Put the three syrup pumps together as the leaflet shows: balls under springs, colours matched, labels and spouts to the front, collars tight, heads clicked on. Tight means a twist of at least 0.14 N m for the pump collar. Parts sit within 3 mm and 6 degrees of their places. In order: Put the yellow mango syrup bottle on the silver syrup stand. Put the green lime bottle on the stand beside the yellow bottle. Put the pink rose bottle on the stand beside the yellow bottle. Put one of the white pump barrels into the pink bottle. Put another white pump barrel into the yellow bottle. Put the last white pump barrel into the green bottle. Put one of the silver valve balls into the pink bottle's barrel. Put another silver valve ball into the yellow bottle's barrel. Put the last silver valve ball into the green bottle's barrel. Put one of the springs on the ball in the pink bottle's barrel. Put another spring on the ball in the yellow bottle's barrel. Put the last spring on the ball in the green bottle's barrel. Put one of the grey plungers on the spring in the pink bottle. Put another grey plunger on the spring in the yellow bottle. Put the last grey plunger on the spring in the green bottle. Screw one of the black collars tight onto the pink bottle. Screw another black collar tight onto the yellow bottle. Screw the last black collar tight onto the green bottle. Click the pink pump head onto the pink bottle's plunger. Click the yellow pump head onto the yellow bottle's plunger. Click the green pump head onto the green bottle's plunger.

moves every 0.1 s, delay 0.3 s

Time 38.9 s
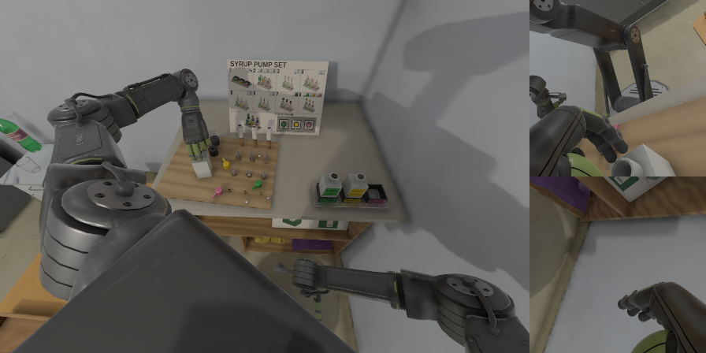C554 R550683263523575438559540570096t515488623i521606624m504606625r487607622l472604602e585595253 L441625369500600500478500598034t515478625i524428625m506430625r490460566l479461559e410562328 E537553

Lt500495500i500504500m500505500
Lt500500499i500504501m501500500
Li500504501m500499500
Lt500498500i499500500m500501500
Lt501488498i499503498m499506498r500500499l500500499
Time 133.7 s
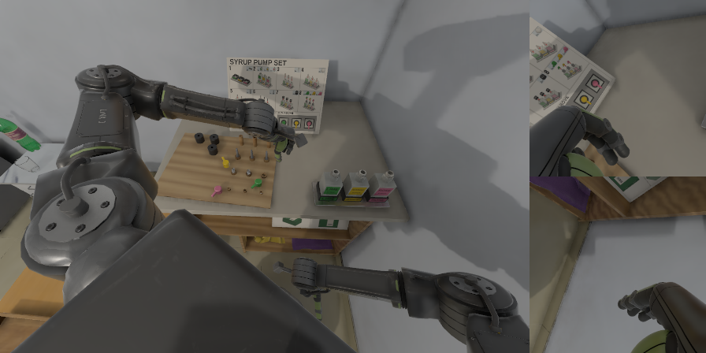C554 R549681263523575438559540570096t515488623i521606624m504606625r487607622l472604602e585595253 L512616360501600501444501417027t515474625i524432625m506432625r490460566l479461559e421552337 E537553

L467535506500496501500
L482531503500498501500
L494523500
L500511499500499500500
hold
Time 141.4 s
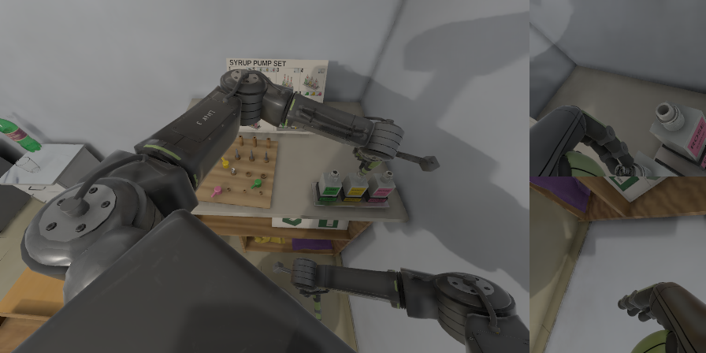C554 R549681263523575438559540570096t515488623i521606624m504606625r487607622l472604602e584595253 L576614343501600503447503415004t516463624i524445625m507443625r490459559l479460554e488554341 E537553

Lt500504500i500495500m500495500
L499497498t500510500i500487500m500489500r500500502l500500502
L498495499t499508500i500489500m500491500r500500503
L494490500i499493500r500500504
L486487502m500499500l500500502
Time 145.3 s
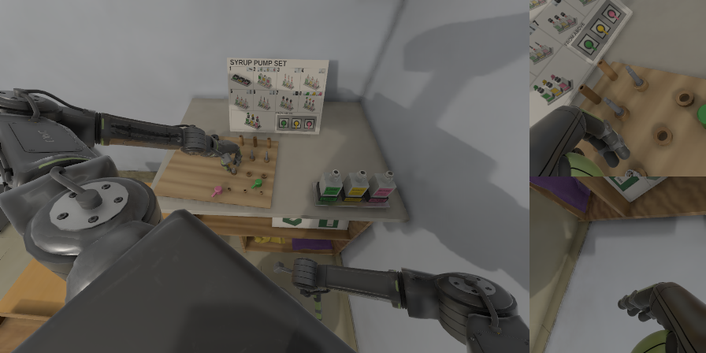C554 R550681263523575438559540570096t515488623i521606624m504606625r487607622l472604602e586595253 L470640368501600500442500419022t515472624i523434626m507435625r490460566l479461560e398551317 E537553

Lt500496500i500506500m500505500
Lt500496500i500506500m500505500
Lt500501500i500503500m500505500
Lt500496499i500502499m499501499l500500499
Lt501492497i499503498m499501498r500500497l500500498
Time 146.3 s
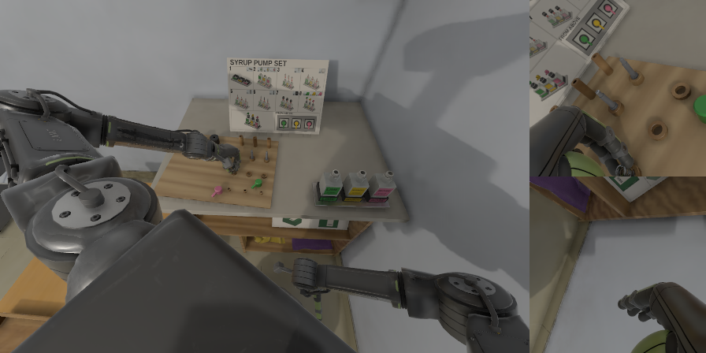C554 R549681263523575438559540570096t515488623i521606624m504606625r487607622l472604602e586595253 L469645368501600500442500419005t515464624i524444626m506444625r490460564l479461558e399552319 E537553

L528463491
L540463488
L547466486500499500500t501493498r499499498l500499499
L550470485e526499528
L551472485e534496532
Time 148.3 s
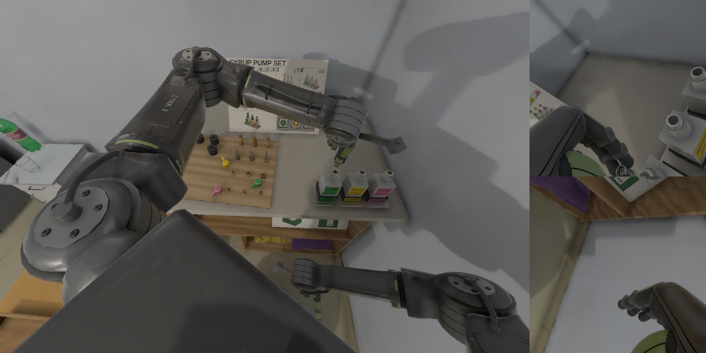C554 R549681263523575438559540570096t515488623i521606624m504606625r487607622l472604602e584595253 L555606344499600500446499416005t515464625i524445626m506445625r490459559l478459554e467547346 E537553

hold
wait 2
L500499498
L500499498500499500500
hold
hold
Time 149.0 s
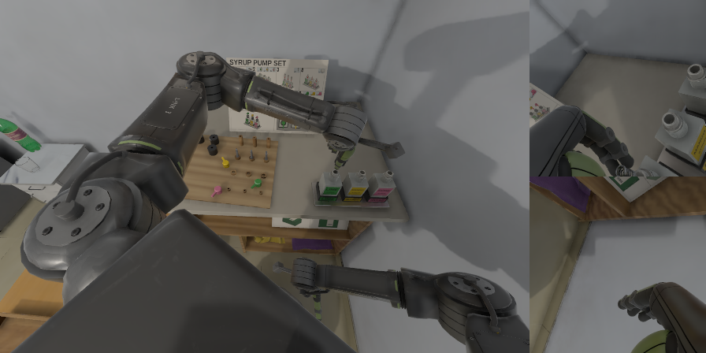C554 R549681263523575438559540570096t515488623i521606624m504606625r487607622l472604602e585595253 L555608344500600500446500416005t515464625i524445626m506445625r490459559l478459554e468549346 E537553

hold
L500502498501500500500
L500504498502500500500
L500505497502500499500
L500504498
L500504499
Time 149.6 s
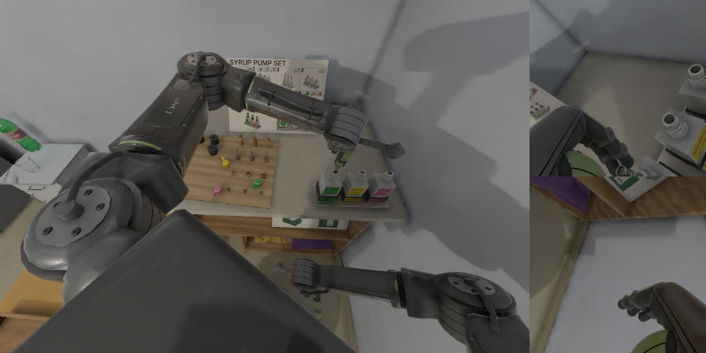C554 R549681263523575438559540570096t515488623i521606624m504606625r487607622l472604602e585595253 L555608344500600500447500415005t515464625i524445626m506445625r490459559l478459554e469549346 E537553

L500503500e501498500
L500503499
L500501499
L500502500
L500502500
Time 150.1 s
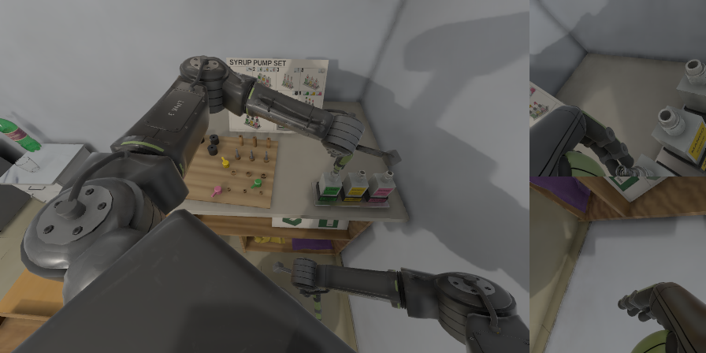C554 R549681263523575438559540570096t515488623i521606624m504606625r487607622l472604602e585595253 L556611343501600502447502415005t515464625i524445626m506445625r490459559l478459554e469550346 E537553

L500503499
L500503498
L500503498
L500502498
hold
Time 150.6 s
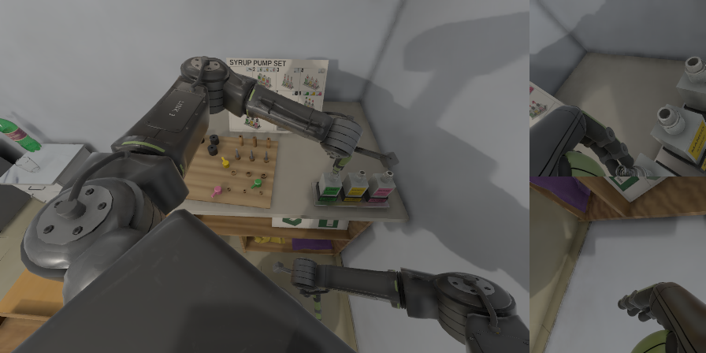C554 R549681263523575438559540570096t515488623i521606624m504606625r487607622l472604602e585595253 L556613344501600502447502415005t515464625i524445626m506445625r490459559l478459554e469551346 E537553

hold
Lt500494498m500503499
L500498499t500497499i500502499m500501499
L500497499t500501500i500499500m500499500
Lt500503500i500497500m500497500
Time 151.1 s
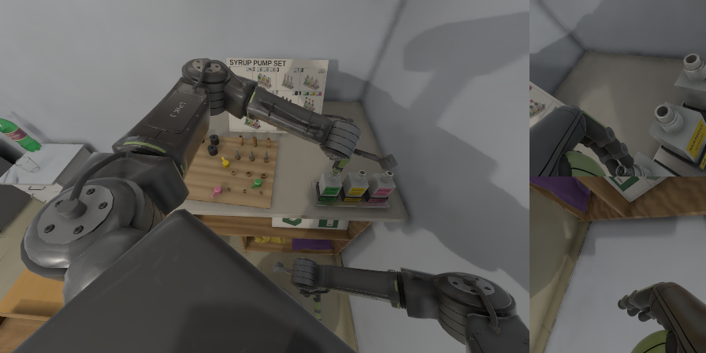C554 R549681263523575438559540570096t515488623i521606624m504606625r487607622l472604602e585595253 L556615344501600502447502415005t515464625i524445626m506445625r490459559l478459554e469552346 E537553

L500497498t500504500i500495500m500495500
L499495499t500510500i501487500m500489500r500500502l500500502
L494489503t500507500i500490500m500491500r500501505
L486485508500501500500t500504500
L473489518i499499500m500499500r500501504l500500502
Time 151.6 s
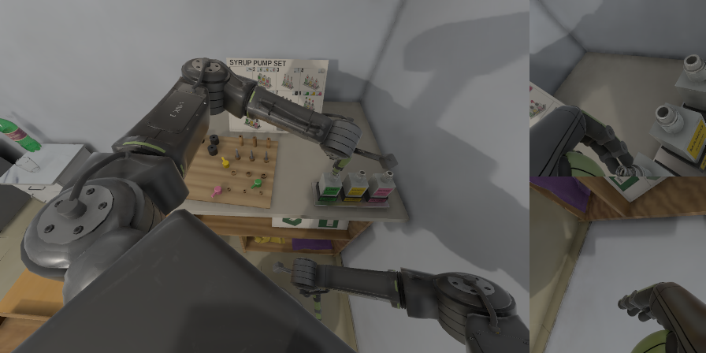C554 R549681263523575438559540570096t515488623i521606624m504606625r487607622l472604602e585595253 L556614344501600502447502415009t515466625i524443626m506442625r490459559l478459554e469551346 E537553

L460495528500501500500r500500502e453496501
L452502534r500500502l500500502e445498498
L449507536499501500500e444500493
L448513536499502501500r500500501e448503489
L450514536l501501501e452505486
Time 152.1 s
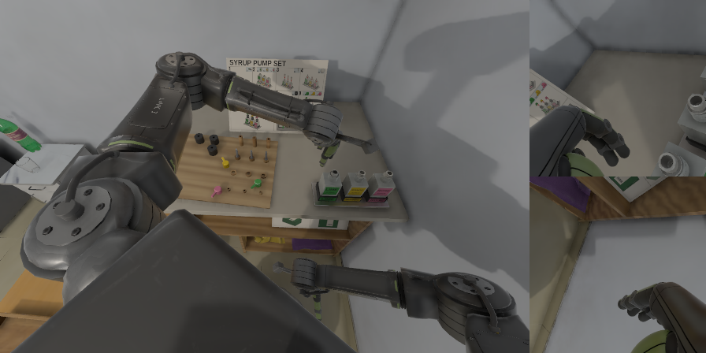C554 R549681263523575438559540570096t515488623i521606624m504606625r487607622l472604602e584595253 L544610352501600502446502416026t515474625i524433626m506433625r490460564l478459557e455549347 E537553

L451519535500501500500e458505485
L452523534
L458528529500501500500l500501501
L466531523
L480529514
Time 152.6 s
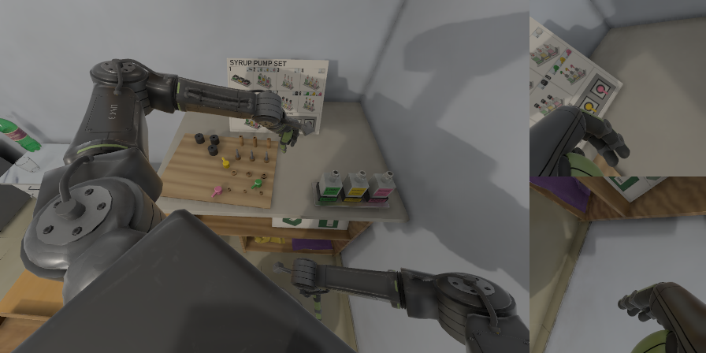C554 R549681263523575438559540570096t515488623i521606624m504606625r487607622l472604602e585595253 L517617372500600500444500417025t515474625i524433626m506433625r490460566l478460558e428550340 E537553

L492523505
L499512499
hold
Ll501500500
L500498499
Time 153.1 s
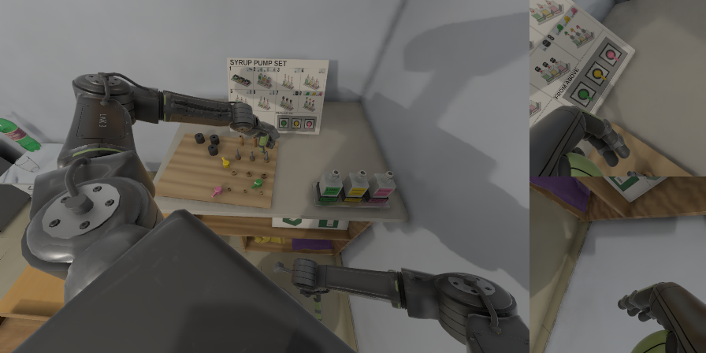C554 R549681263523575438559540570096t515488623i521606624m504606625r487607622l472604602e585595253 L502633383500600500443500418025t515474625i524433626m506433625r490460566l478461559e421555336 E537553

L500500499t500494500i500507500m500505500
L501505500
L501510500t500494500i500507500m500505500
L500512500t500495500i500507500m500505500
L500511500t500495500i500507500m500505500
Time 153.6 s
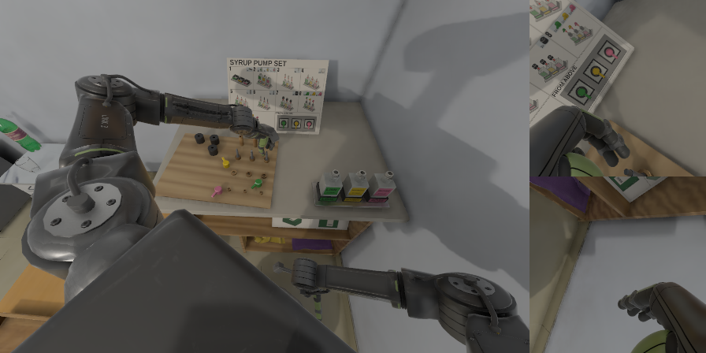C554 R549681263523575438559540570096t515488623i521606624m504606625r487607622l472604602e585595253 L501634383500600500443500418023t515473625i524434626m506434625r490460566l479461559e421555337 E537553

L500508499t500495500i500507500m500506500
L500505499t500494500i500506499m500506500
Lt500494500m500506500
Lt500498499m500501499
Lt501495498i499503499m500501498r500500499l500500499
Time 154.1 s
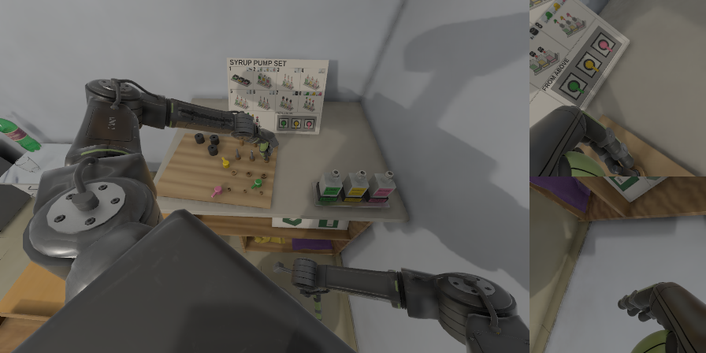C554 R549681263523575438559540570096t515488623i521606624m504606625r487607622l472604602e585595253 L502640383500600500443500418006t515464625i524445626m506442626r490460566l479461559e423557337 E537553

Lr500500497l500500498
hold
Lr500500497l500499498
L500497498
L501489498
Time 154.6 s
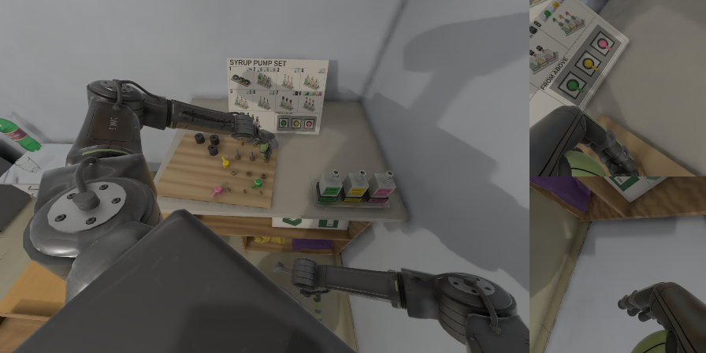C554 R549681263523575438559540570096t515488623i521606624m504606625r487607622l472604602e585595253 L502641384500600500443500418000t515462625i524448626m506445625r490460565l479461558e423558338 E537553

L503478498e498490500
L514468493
L527462487
L539464482
L546468479
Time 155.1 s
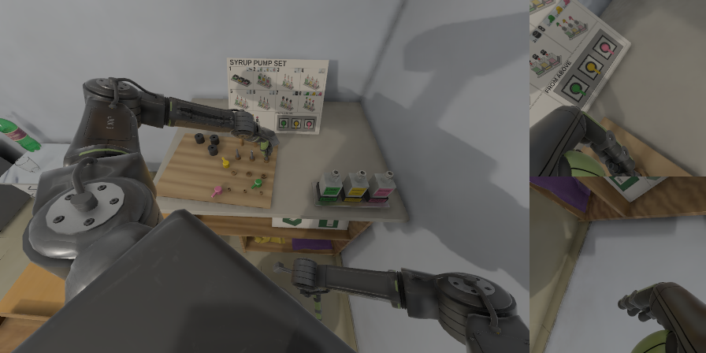C554 R549681263523575438559540570096t515488623i521606624m504606625r487607622l472604602e585595253 L502637383500600500443500418000t515462625i524448626m506445625r490460562l478460556e423556337 E537553

Re499500501 L550472478500499500500e537492514
L551475477e543490514
L552477476
L552479476500499501500
L553481476
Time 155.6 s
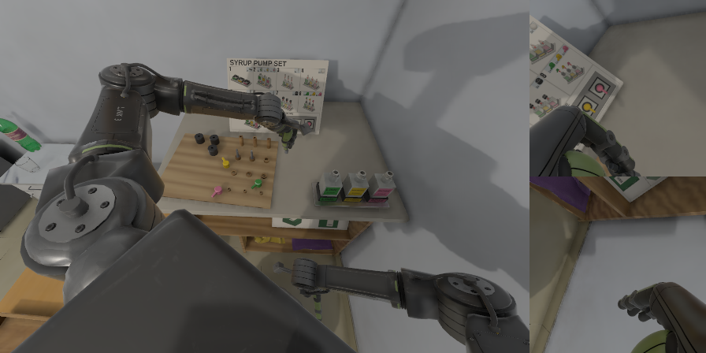C554 R549681263523575438559540570096t515488623i521606624m504606625r487607622l472604602e585595253 L520621376500600500443500418000t515462625i524448626m506445625r490460562l478460556e434552343 E537553

L553482476e552494502
L554483476e553493498
Re498498501 L554484475500499499500e555493494
L554488475e556496489
L554488475e554497485
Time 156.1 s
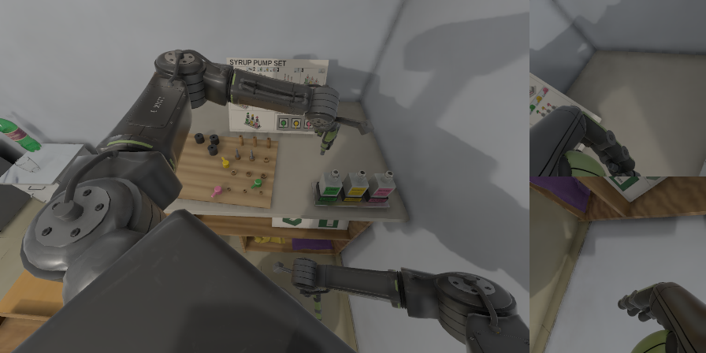C554 R549681263523575438559540570096t515488623i521606624m504606625r487607622l472604602e585595253 L551609362499600500445500417000t515462625i524448626m506445625r490460562l478460556e461548347 E537553

L554489475500500500500e555499480
L553492476500499500500e555499475
L545499479
L535502484
L520508491
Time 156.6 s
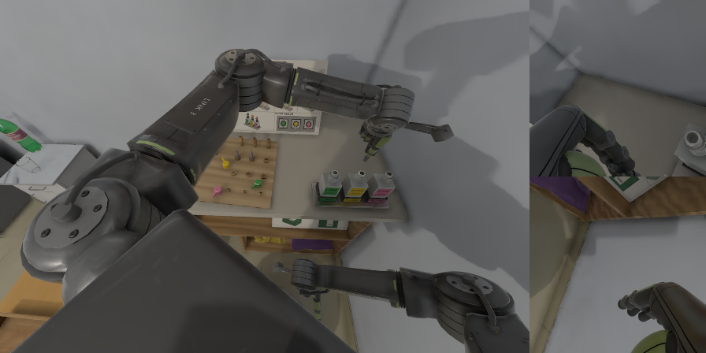C554 R549682263523575438559540570096t515488623i521606624m504606625r487607622l472604602e584595254 L581602349500600500445500416000t515462625i524448626m506445625r490460562l478460556e491546340 E537553

L507511496
L500508499
hold
hold
hold
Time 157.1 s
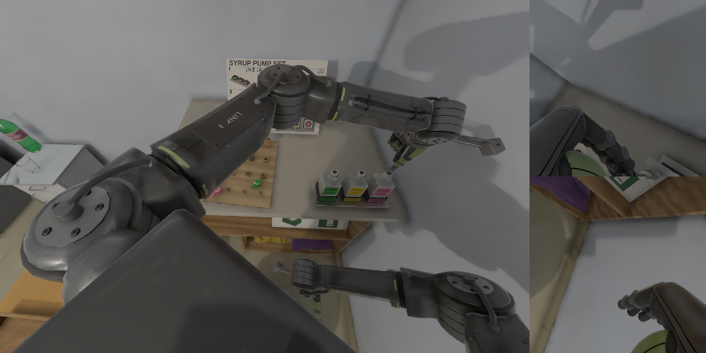C554 R549682263523575438559540570096t515488623i521606624m504606625r487607622l472604602e584595254 L597604342499600500446499416000t515462625i524448626m506445625r490460562l478460556e506548331 E537553

L499499499501499499500
L499501499502499497500
L498503499503500496500
L498504499502500497500
L498504499
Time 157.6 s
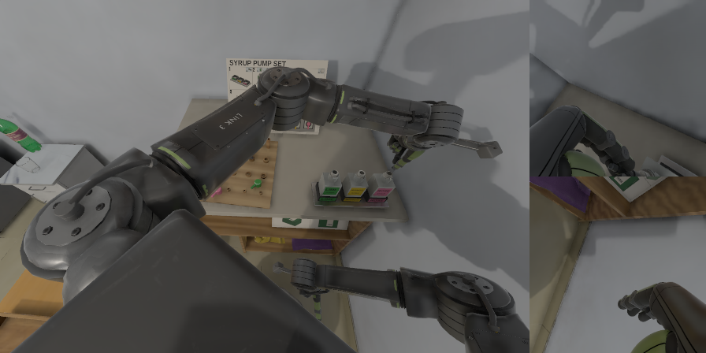C554 R549682263523575438559540570096t515488623i521606624m504606625r487607622l472604602e584595254 L597606342500600500446500416000t515462625i524448626m506445625r490460562l478460556e506549331 E537553

L499503499
L500502500
L500502500
L499502500
L499502499
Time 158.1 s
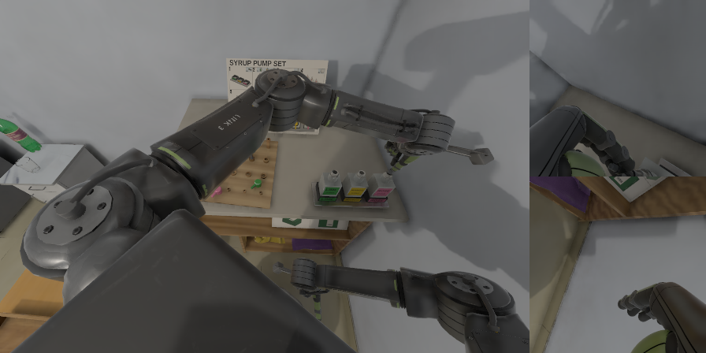C554 R549682263523575438559540570096t515488623i521606624m504606625r487607622l472604602e584595254 L597608342504600503447505415000t515462625i524448626m506445625r490460562l478460556e505550332 E537553

L499503499
L499504499
L499504499
L499504499
L499504499
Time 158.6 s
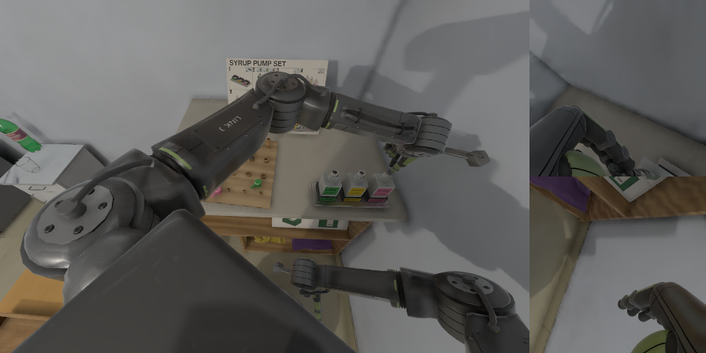C554 R549682263523575438559540570096t515488623i521606624m504606625r487607622l472604602e584595254 L597610342505600503447505415000t515462625i524448626m506445625r490460562l478460556e505552332 E537553

hold
hold
hold
hold
hold
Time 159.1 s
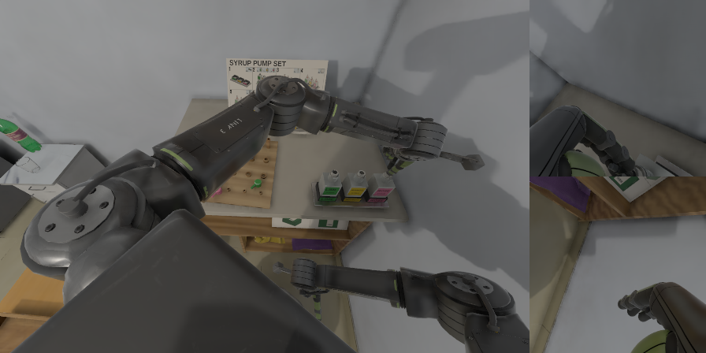C554 R549682263523575438559540570096t515488623i521606624m504606625r487607622l472604602e584595254 L597613342504600503447505415000t515462625i524448626m506445625r490460562l478460556e505553332 E537553

L499499500
hold
hold
hold
hold
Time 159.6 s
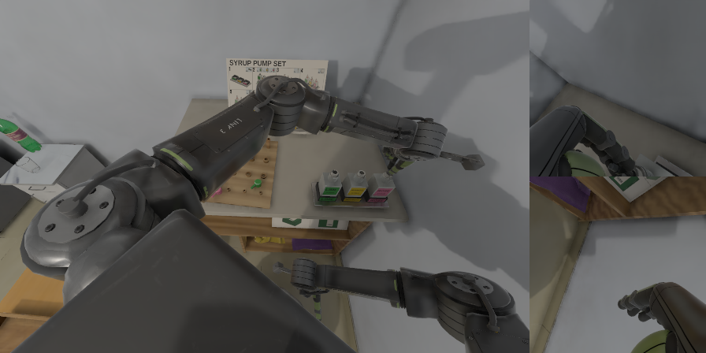C554 R549682263523575438559540570096t515488623i521606624m504606625r487607622l472604602e584595254 L597613342504600503447505415000t515462625i524448626m506445625r490460562l478460556e505553332 E537553

hold
L499498499t500498499i500501500m500501500
L499497499t500501500i500501500m500501500
Lt500502500i500498500m500498500
L499497499t500504500i500495500m500496500
L499497499t500510500i500486500m500488500r500500501l500500501
L499494499t500510500i500486499m500488500r500500502l500500502
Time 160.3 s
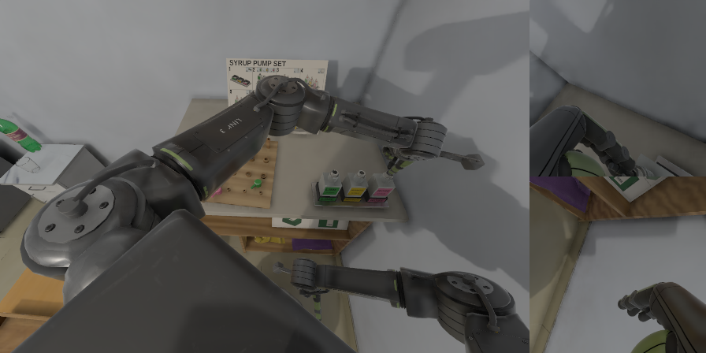C554 R549682263523575438559540570096t515488623i521606624m504606625r487607622l472604602e584595254 L597612342504600503447505415001t515462624i524448626m507444625r490460562l478460556e505553332 E537553

L499486499t500507500m500493500l500501502e501490500
L498477500i500496500r500500502l501501502
L491473502m500501500r500500502
L480474506
L463480513499499501500
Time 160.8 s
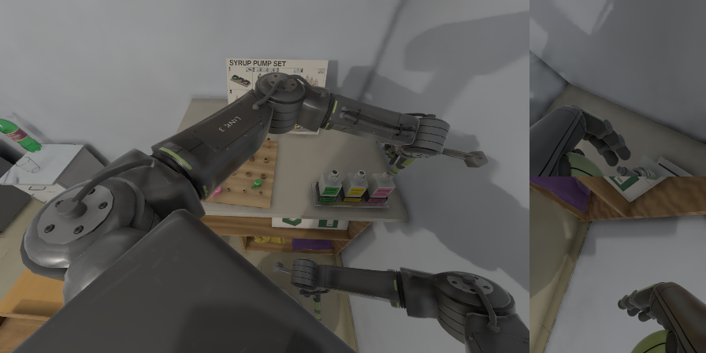C554 R549682263523575438559540570096t515488623i521606624m504606625r487607622l472604602e584595254 L597611342504600503447505415023t515472625i524435625m507433625r490460563l478460558e505551332 E537553

L450488519e454491523
L443496522499499501500e448494522
L441501522e446497518
L441505521500499501500
L442507521
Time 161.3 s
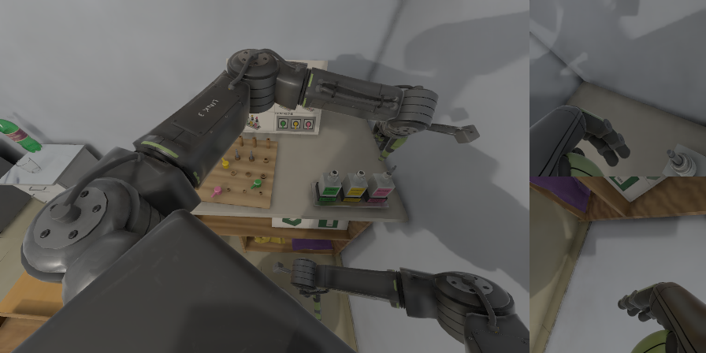C554 R549682263523575438559540570096t515488623i521606624m504606625r487607622l472604602e584595254 L582599348504600503448504415025t515474625i524433626m507433625r490460566l479461559e490544340 E537553

L443510521499499501500
L443512521499499501500e445504501
Re499500498 L444513521500499501500
L445513521500499501500e447504492
L444517519499499501500
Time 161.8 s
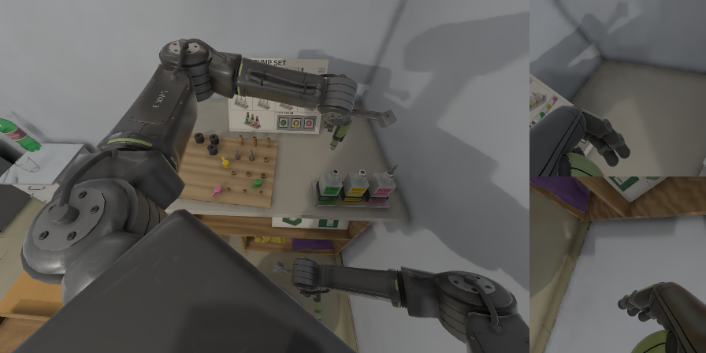C554 R549681263523575438559540570096t515488623i521606624m504606625r487607622l472604602e585594254 L554600359503600502449504414025t515474625i524433626m507433625r490460566l479461559e459544347 E537553

L445513520500499500500
L445518520500499501500
L446520520500499501500
L448522520499498501500
L449524519e471501483
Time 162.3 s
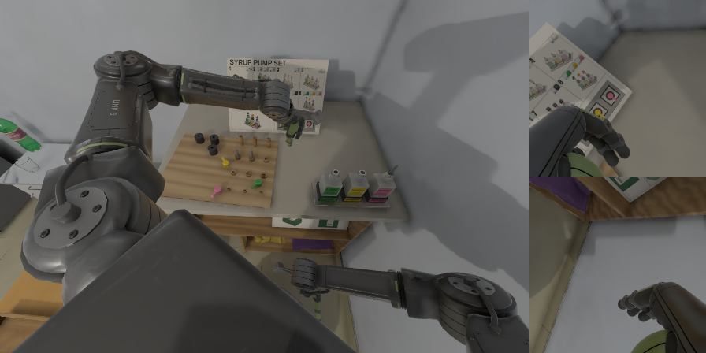C554 R549681263523575438559540570096t515488623i521606624m504606625r487607622l472604602e585595253 L520610372502600501451502413025t515474625i524433626m507433625r490460566l479461559e431548341 E537553

L455528517e478502485
L464530513500499500500
L479527507
L492520503
L499511500
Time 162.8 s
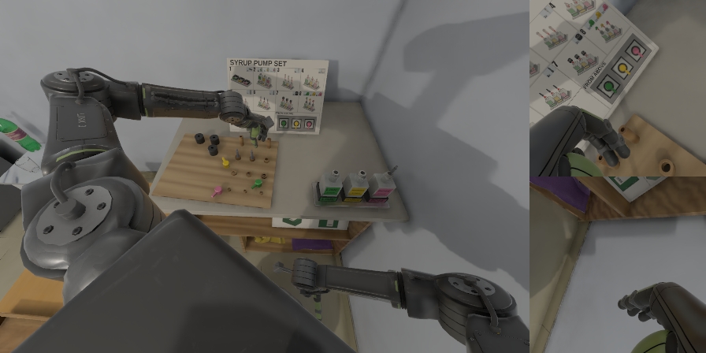C554 R549681263523575438559540570096t515488623i521606624m504606625r487607622l472604602e585595253 L492624384501600500452500412025t515474625i524433626m507433625r490460566l479461559e413551332 E537553

hold
hold
L500498498
hold
hold
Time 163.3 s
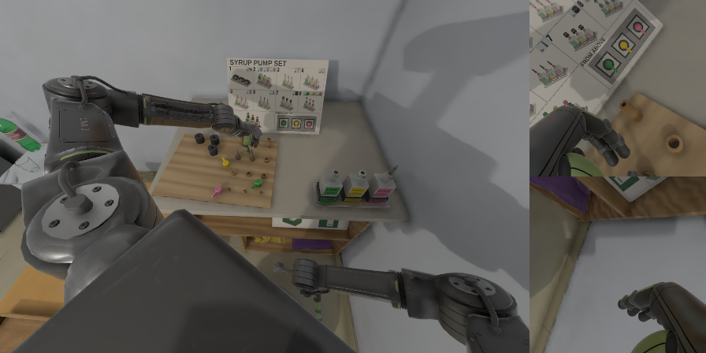C554 R549681263523575438559540570096t515488623i521606624m504606625r487607622l472604602e585595253 L486634386501600500453500412025t515474625i524433626m507433625r490460566l479461559e412553331 E537553

hold
L501498498
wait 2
L501499499
hold
L500502498t500494500i500506500m500505500
L500508498
L500513498t500494500i500506500m500505500
L500514499t500495500i500506500m500505500
